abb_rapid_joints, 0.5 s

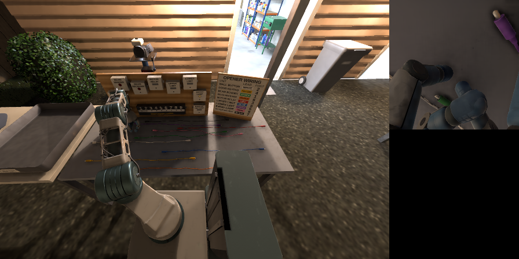R joints 31 40 61 52 -9 75 116, 383 -539 28, -1 15 -99, -100 -3 0, 12, tips 0 -16 158, 109 0 149, 0 16 158, 24 0 99. Torso joints 576. Base. Head -90 48. Camera -60 84 727, 0 -67 -74, -100 0 0
MoveAbsJ [31.2,39.8,60.9,51.8,-9.4,75.1,116.0], vmax, fine, tool0;
g_MoveTo 12.4;
Set_thumb [0.0,-15.6,158.0];
Set_index [109.1,0.0,149.3];
Set_middle [0.0,15.8,157.6];
Set_ring [23.7,0.0,98.6];
Set_torso [576.2];
Set_base [0.0,0.0,0.0];
Set_head [-90.0,48.0];

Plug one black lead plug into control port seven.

MoveAbsJ [21.9,49.4,54.1,64.6,-6.6,69.1,112.8], vmax, fine, tool0;
g_MoveTo 12.7;
Set_thumb [0.0,-15.5,158.0];
Set_index [109.1,0.0,149.2];
Set_middle [0.0,16.1,157.5];
Set_ring [23.4,0.0,98.7];
Set_base [-0.1,0.0,0.0];
Set_head [-89.9,48.0];
